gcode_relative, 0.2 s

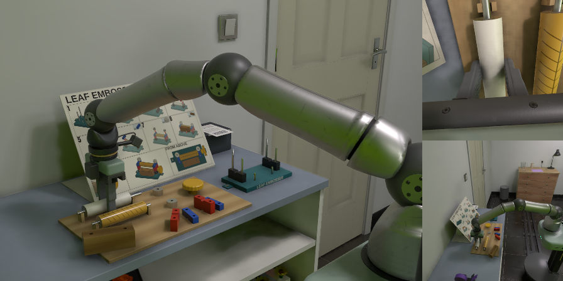R 702 225 35, 0 0 -100, -100 1 0, 29. Base. Camera -312 778 576, 71 -63 -32, -66 -75 0

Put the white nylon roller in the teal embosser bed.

G91 G1 X-0.1 Y0.0 Z4.4 A0.0 B0.0 C0.0 S0.6
